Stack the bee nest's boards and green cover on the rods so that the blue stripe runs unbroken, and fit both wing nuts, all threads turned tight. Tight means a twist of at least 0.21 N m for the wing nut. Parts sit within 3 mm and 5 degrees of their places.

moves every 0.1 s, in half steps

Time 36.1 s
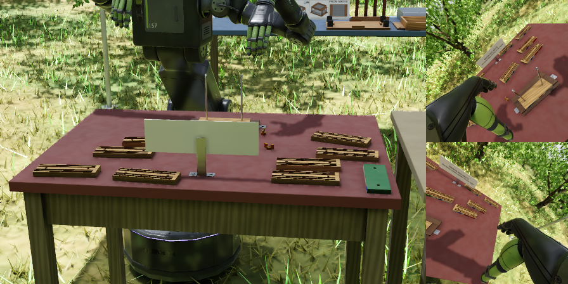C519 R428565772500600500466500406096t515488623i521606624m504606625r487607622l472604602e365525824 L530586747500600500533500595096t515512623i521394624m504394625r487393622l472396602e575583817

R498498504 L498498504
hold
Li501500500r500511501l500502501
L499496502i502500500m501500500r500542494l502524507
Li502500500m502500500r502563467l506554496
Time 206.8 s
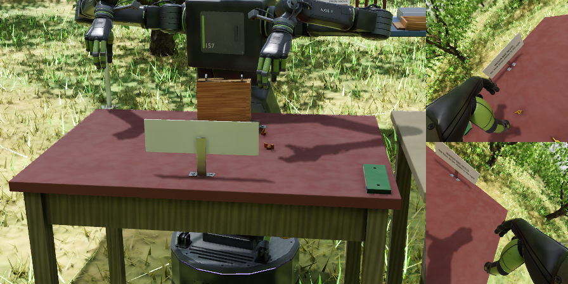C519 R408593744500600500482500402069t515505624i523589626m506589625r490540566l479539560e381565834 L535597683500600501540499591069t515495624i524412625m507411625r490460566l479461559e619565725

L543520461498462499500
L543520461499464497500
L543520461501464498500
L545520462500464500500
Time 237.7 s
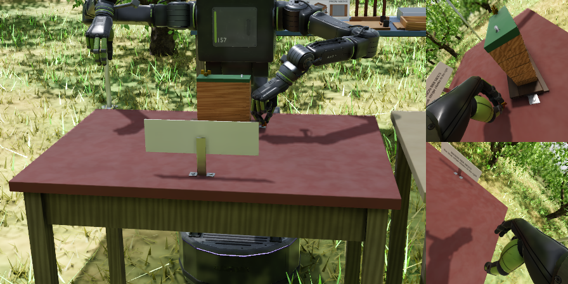C519 R407593755500600500483500402069t515505624i523589626m506589625r490540566l479539560e385567847 L533633715500600500599500515000t515461623i523448625m506446625r490460561l479460555e619584761

L502400501t501491497i499505498m500506497r500500497l500500498
L501396503t501489496
L500394504501498498500t501488496i499505498m500507497r499499498l500499498
L497394505501494498500t501487495
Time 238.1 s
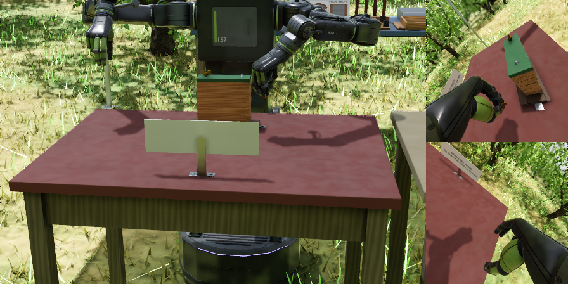C519 R407593755500600500483500402069t515505624i523589626m506589625r490540566l479539560e385567847 L533610716500600500599500516000t515461623i523449624m507446625r490459558l479460553e619575759

Re500502500 L494404513500484500500e499454497
L489416519500474500500r500499498l500499499e500454500
L487436522502468501500e505462504
L486456524502466501500t502486495i498506498m499508496r500499499l500499499e499470502
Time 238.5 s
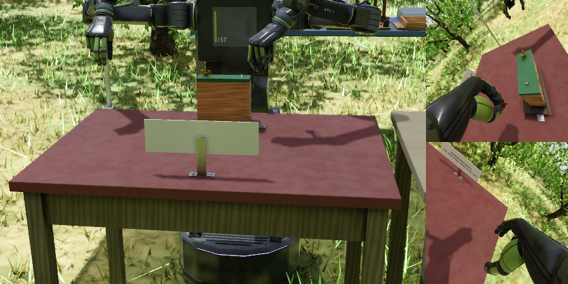C519 R407593755500600500483500402069t515505624i523589626m506589625r490540566l479539560e385567847 L530594719500600500593500536000t515461623i523449624m507445626r490458557l478458552e620566759

L487472522501464498500t501487495i499505498r500498499
L487480522501464498500t502486495i499506498
L486486524502464501500t501487495i499505498
L486490524502466501500t502485494i498506497
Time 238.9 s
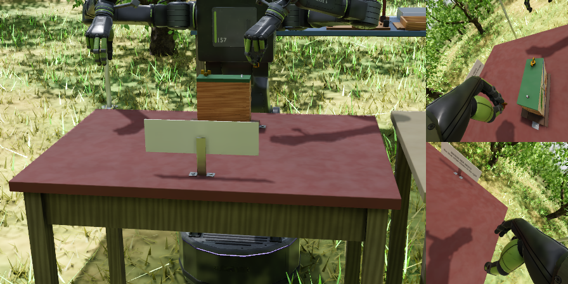C519 R406593755500600500483500402069t515505624i523589626m506589625r490540566l479539560e385567847 L527590724500600500580500560000t515461623i523449625m507446626r490457556l478458551e619561759

L487492522500466500500t502487495i498505498
L487494522501464498500t502485494i498506497m498509495
L486496524501464498500t502486495m498508496
L486498524500464500500t502484494i499507497m499509495
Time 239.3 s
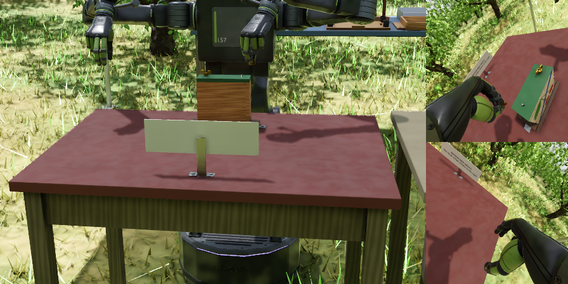C519 R406593755500600500483500402069t515505624i523589626m506589625r490540566l479539560e385567847 L524589729500600500561500579000t515461623i523449624m505446625r490457556l478458551e615557757

L486498524500464500500t502481493i499508497m500510495
L487500522501464498500t502483493i499507497m500508495
L487502522501466498500t502481492i498507497m499510495e462472486
L487502522501466498500t502487495i498504498m499507496
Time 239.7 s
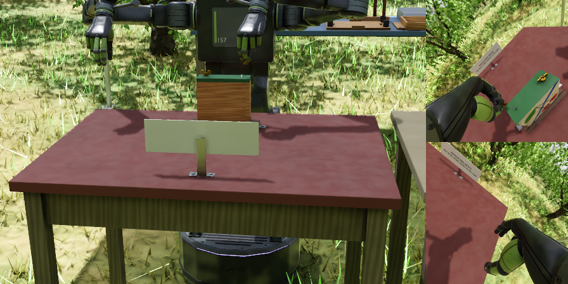C519 R406593755500600500483500402069t515505624i523589626m506589625r490540566l479539560e385567847 L520589733500600499538500593000t515460624i523450624m506446625r490457556l478458551e608552754

L489506523501466498500
L489510522500468500500i499505498
L493512514500476500500
L497514510502486501500
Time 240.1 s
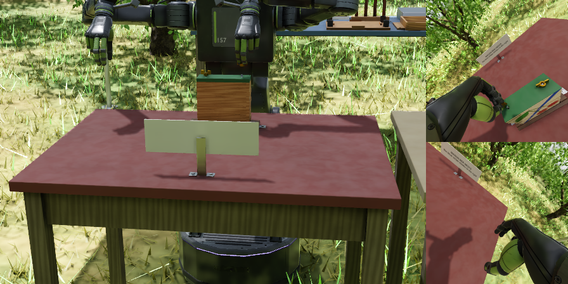C519 R406593755500600500483500402069t515505624i523589626m506589625r490540566l479539560e385567847 L517592737500600499518501598000t515460624i523449625m506446625r490457556l478458551e600549751

L501510507502494501500
L503502504500498500500
hold
hold
L499512497
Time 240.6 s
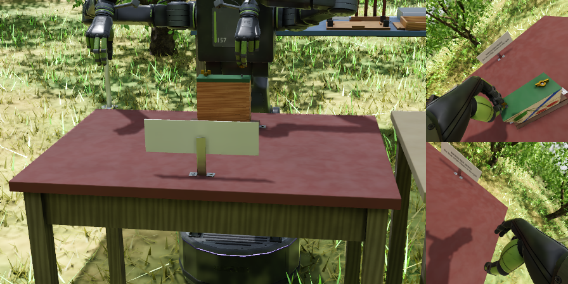C519 R407593755500600500483500402069t515505624i523589626m506589625r490540566l479539560e385567847 L517593738500600500516500599000t515460624i523449625m506446625r490457556l478458551e599549751

L499524493
L503526495
L503520499
L504516502
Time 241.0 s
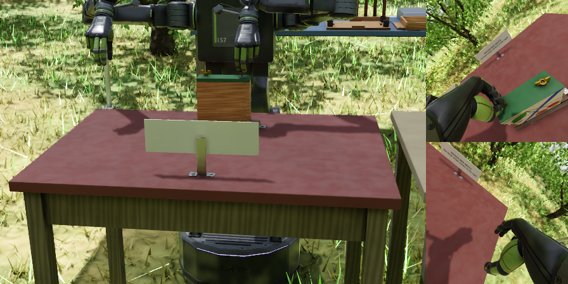C519 R406593755500600500483500402069t515505624i523589626m506589625r490540566l479539560e385567847 L517598736500600500516500599000t515460624i523449625m506446625r490457556l478458551e599552750

L503512504
L502502501
L502498501t502485494i498506497m499508496
Lt502483493i498507497m499509495
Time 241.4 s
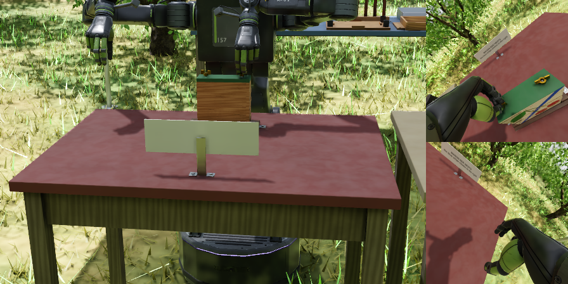C519 R406593755500600500483500402069t515505624i523589626m506589625r490540566l479539560e385567847 L517599736500600500516500599000t515460623i523449624m506446625r490457556l478458551e599553750

Lt502485494i498506497m500508496
Lt502487495i499505498m500507497
hold
R504498502t500494500i500506500m500506500
R518500500499500493500t500489500i500510500m500511500 Lt501491497i499502499m500504498r500501502l501501501
R535504497497500483500i500510500 Lt500500499i500495500m500498499r500501504l501501503
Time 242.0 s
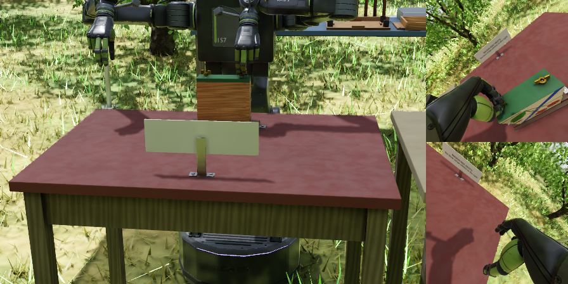C519 R409593755504600499483500402085t515497624i524596626m506597626r490540566l479539560e385567847 L517599736500600500516500599000t515460624i523448624m506446625r490457557l478458552e599553750

R556510494494500475500 L502498501t500506501i501491501m500493500r500504507l501502504
R573514491494500466500 Lt500507501i501491501m500493500r500502507l501502507
R583516489494500462500 Lt500507501m500495501r500501505
R589518490493500459500 Lt500506501r500499503l500501504
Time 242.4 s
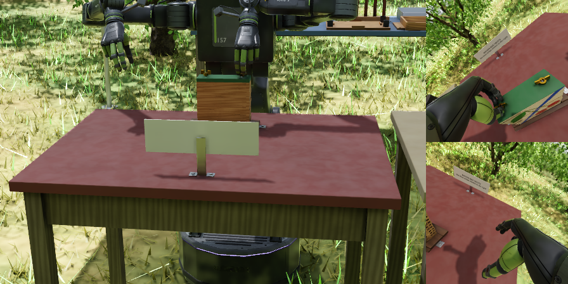C519 R426597752529595495483500402091t515494624i524600626m506600626r490540566l479539560e385568846 L517599736500600500516500599013t515467624i524439625m506439625r490460565l479461559e599553750

R592518489493500459500 L505502503t500502500r500500502
R590518488493500459500 L506504505t500499500
R590520488493500459500 L507506504
R590520488492500458500 L507506504
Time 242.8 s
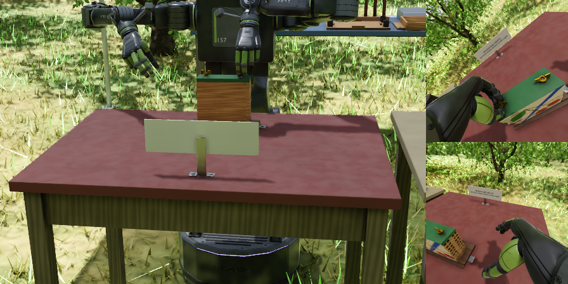C519 R447601749557581490483500402091t515494624i524600626m506600626r490540566l479539560e385569843 L518601737500600500516500599014t515468624i524439625m506439625r490460566l479461560e599554750

R590520488492500458500
R590522488493500459500e501506467 Le500500500
R585520490494500462500 L504498502
R578516491493500465500
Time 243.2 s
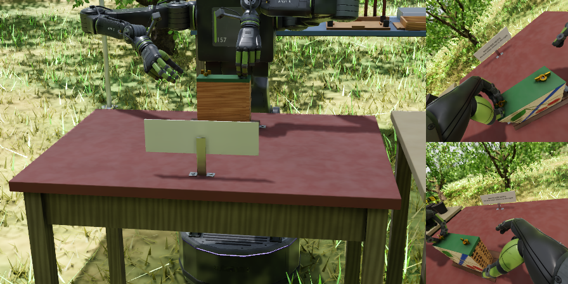C519 R467605746579560486483500401091t515494624i524600626m506600626r490540566l479539560e385571836 L518601737500600500516500599014t515468624i524439625m506439625r490460566l479461560e600554750

R558514495495500473500
R541506498498500481500
R520500501498500490500
R506498501
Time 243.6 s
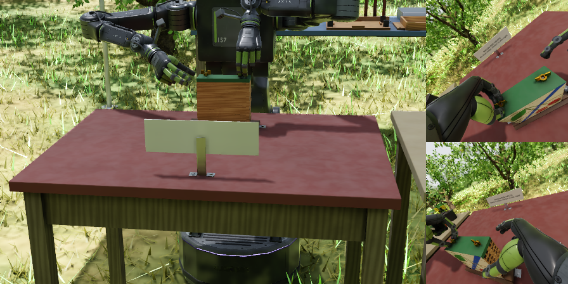C519 R474607745586550486483500401091t515494624i524600626m506600626r490540566l479539560e386576831 L518601737500600500516500599014t515467624i524439625m506439625r490460566l479461560e600554750

hold
R502498501 Li500501500
hold
R504500502t500506500i500495500m500495500
R515508501t500512500i500489500m500488500
R528516498t500512500i500489500
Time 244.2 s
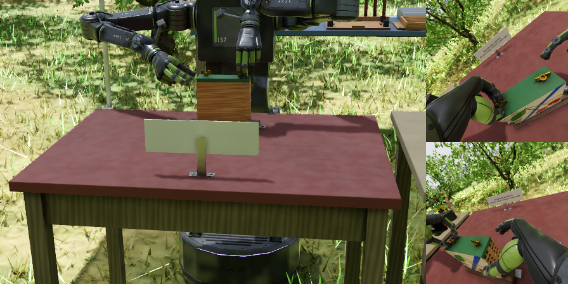C519 R475608745585550486483500401079t515500625i523594626m506594626r490540566l479539560e386577830 L518601737500600500516500599014t515467624i524439626m506439625r490460566l479461560e600554750

R535522497t500511500i500490500m500488500
R539524497t500511500i500489500m500488500
R537522498500502500500t500511500i500490500m500488500 Li499501500
R530516499t500510500i500489500m500488500
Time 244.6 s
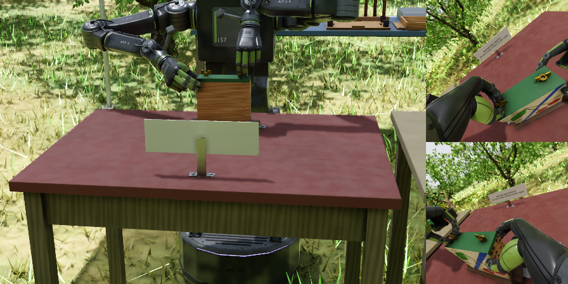C519 R483613744585550485483500401053t515512625i524581626m506580626r490540566l479539560e388584823 L518601737500600500516500599014t515467624i524439626m506439625r490460566l479461560e600554750

R518508500t500504499i500498499m500497499
R508502502t501518497i499494499m500492497r500500498l500501498
Rt503532493i499488498m500486495r500500497l501500497
Rt503536491i499485497m499483495l501500497 Li500501499
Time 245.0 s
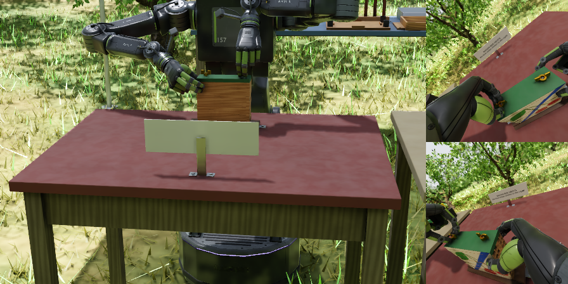C519 R484614743585550485482500402050t515514624i524579625m507579625r490540564l479539558e389586822 L518601737500600500516500599014t515467624i523439626m506439625r490460566l479461560e600554750

Rt503536491i498482497m499480495r500500497l501501497
Ri498482497r500500497l501500497
Rm500479494l500500498
R505502503t504536490r500500497l500500498
R505504503 Li501501500
R505506503r500501497l500501498
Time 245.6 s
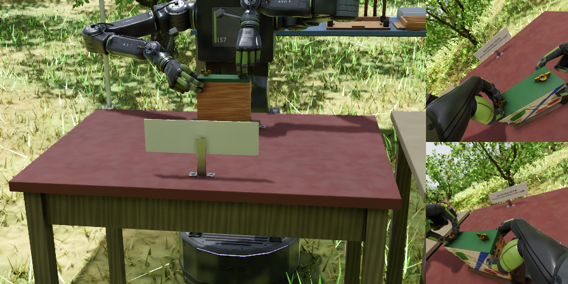C519 R484614743585550485482500402049t515514624i525578625m507579625r490540559l479540553e389586822 L518601737500600500516500599013t515467624i524439625m506439625r490460566l479461560e600554750

hold
hold
Rr499501499l500501499 L502498501500526500500i499501500
L502498501499556502500e550512520
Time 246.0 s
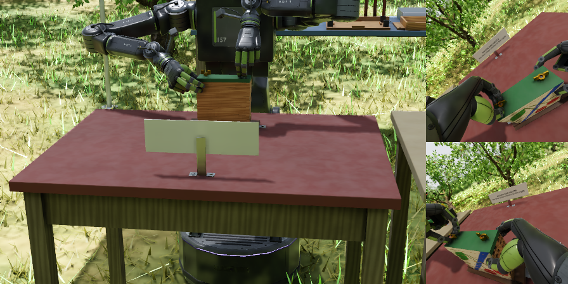C519 R484614743585550485483499402049t515515624i525578625m507579625r490541557l479541552e389586822 L518601737501600500524500597013t515467624i524440625m506439625r490460566l479461560e602555751

L503498499501578503500i499500500
Rr500502499l500501499 L501496498501592503500e561518530
L501496498498594504500
L500494500497588505500i500501500
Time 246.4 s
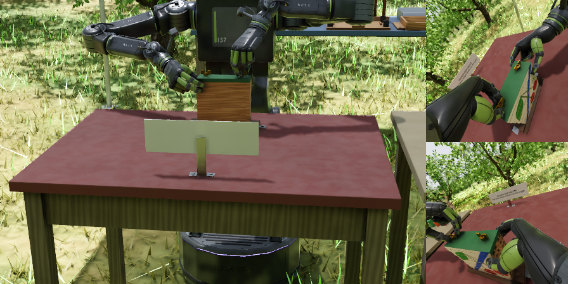C519 R484614743585550484483499402049t515515624i525578625m507579625r490543556l478542551e389586822 L518601736501600500578499563014t515467624i523439625m506439625r490460566l479461560e614559756

L498496499500586504500
L499496497498588504500
L500496500498590504500e472548480
L500496500498596504500i500502499
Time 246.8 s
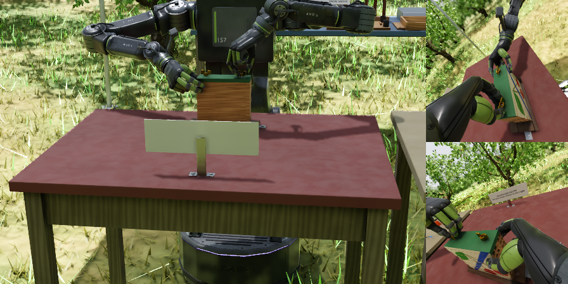C519 R484614743585550484483499402049t515515624i525578625m507579625r490543556l478542551e389586822 L517601736501600500600499502015t516468625i524438626m506439625r490460566l479461560e613567755

L499498502498606504500
L499498502496612503500
L499498502496612503500t499498499i500503499e407504463
L501498503499600502500e414490471
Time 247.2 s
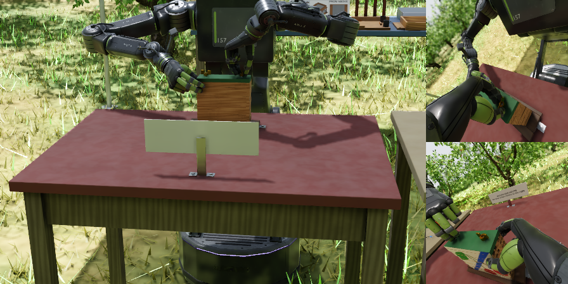C519 R484614743585550485483499402049t515515624i525578625m507579625r490543556l478542551e389586822 L516601736500600500569500428014t516468625i524438625m506439625r490460566l479461560e596572747

Rt504536490 L501498503499580502500t498498499
L503496504497534501500
L504490500498478499500t498498500
L507484499499432497500
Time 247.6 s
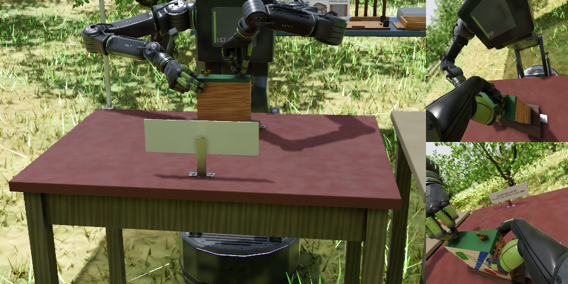C519 R484614743585550485483499402049t516514624i525578625m507579625r490543556l478542551e389586822 L516600737500600500549500413013t515467624i524440625m506439625r490460566l479461560e590571745

L507478499501402498500i500501500
L506476501501390498500t501500500i500500501
L506480501501386498500t501501500i500499501
L504488502501392498500i500499500
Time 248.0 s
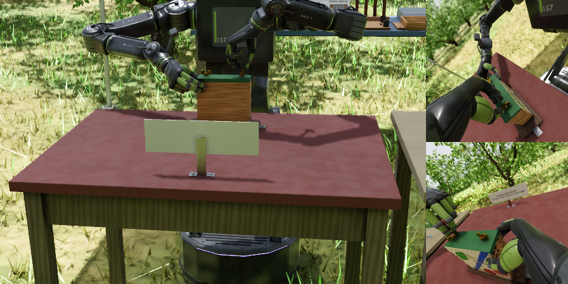C519 R484614743585550484483499402049t516515624i525578625m507579625r490543556l478542551e389586822 L517596736501600500596499474012t515466624i524440626m506439625r490460566l479461560e608568752

L504494502502400501500i500499500
L505498503502406501500e533466523
L507500504503408499500
L505500504503408499500e492454503
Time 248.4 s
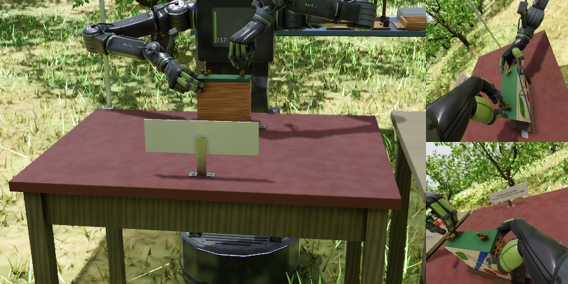C519 R484614743585550484483499402049t516515624i525578625m507579625r490543556l478542551e389586822 L518595736501600500589499545013t515467624i524439626m506439625r490460566l479461560e615561757

L503500504501406498500
L503500504501402498500
L503502504501398498500e428454474
L504500502502392496500
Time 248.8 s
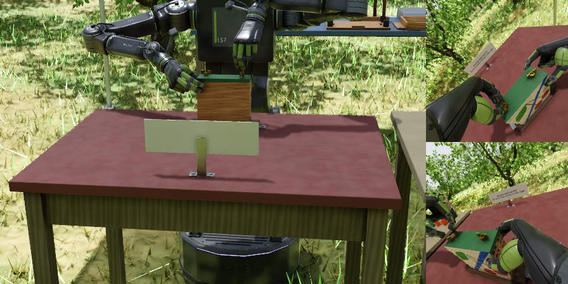C519 R484614743585550484483499402049t516515624i525578625m507579625r490543556l478542551e389586822 L518596737500600500536500593013t515467624i524439626m506439625r490460566l479461560e605551753

L503498504502386496500e392446476
L501500507502384496500e387412498
L501506507502394496500e395398520
L503518504502412496500e410422525
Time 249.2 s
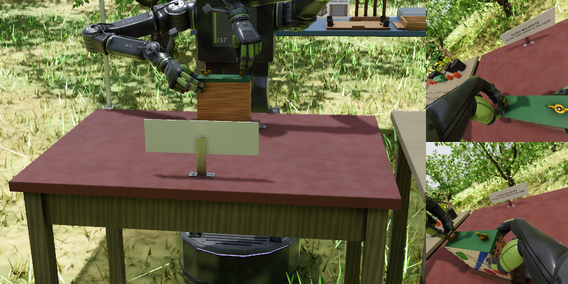C519 R484614743585550485483499402049t516515624i525578625m507579625r490543556l478542551e389586822 L518596738500600500456500590013t515467624i524439626m506439625r490460566l479461560e583534753

L504524502501452498500e446466514
L504520500500510500500e499496502
L504512500501560503500e547508500
L504506500500594504500e587524500
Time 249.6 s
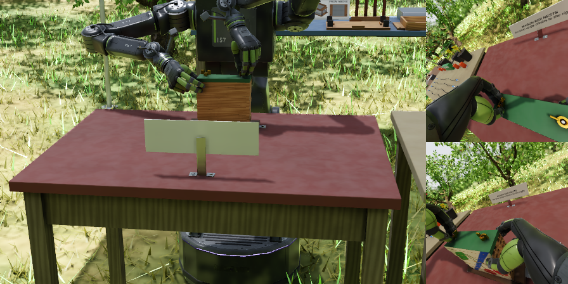C519 R484614743585550485483499402049t516514624i525578625m507579625r490543556l478542551e389586822 L518601737500600500456500590013t515467624i524439626m506439625r490460566l479461560e581531754

L503500499498610504500
L501498498498612504500
Rt505536490i496482496 L501498498498610504500e605546522
L500496500498602504500i500502499
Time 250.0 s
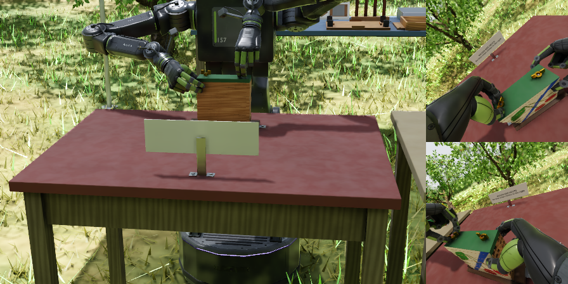C519 R484614743585550484483499402049t516514624i525578625m507579625r490543556l478542551e389586822 L518601737501600500536499593014t515467624i524438626m506439625r490460566l479461560e604539757

L498496499498594504500
L498496499498588504500e547534514
L500496500498582504500
L498494499498580504500
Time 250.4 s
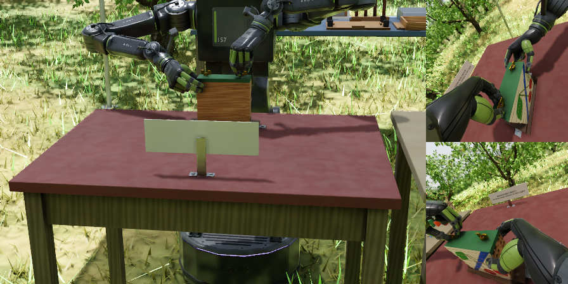C519 R484614743585550485483499401049t516514624i524578625m507579625r490543556l478542551e389586822 L518601736501600500586499551014t515468624i524438625m506439625r490460566l479461560e615547760

L498496499498580504500e503562484
L500496500498582504500i500502499
L503498499498588504500
L500498500496596503500t499498500i500503500
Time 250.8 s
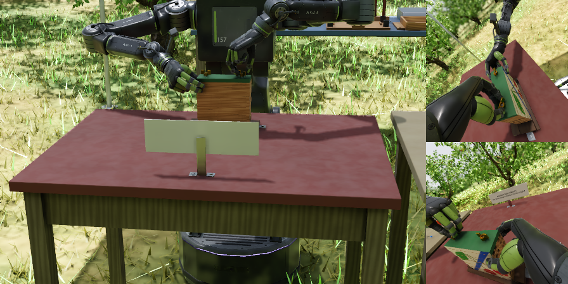C519 R484614743585550484483499402049t516514624i524578625m507579625r490543556l478542551e389586822 L517601736500600501600500490015t516468625i524439625m506439625r490460566l479461560e612559755

L499498502497602501500t499498500
L499498502497610501500
L501500503496610503500t498498499e408508464
L501500503499592502500t498498499
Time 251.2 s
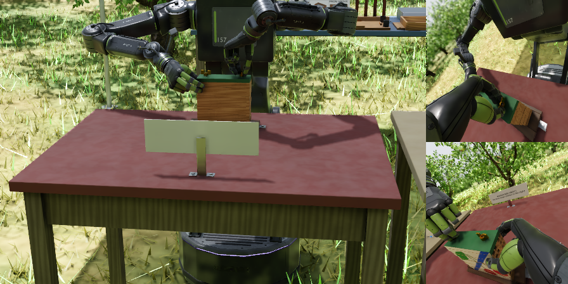C519 R484614743585550485483499401049t516514624i524578625m507579625r490543556l478542551e389586822 L516601736499600500562500422013t516468625i524439626m506439625r490460566l479461560e596565747

L501498503498568499500i499502499
L504500502498538499500
L504498502t497498500
L504498502498502499500
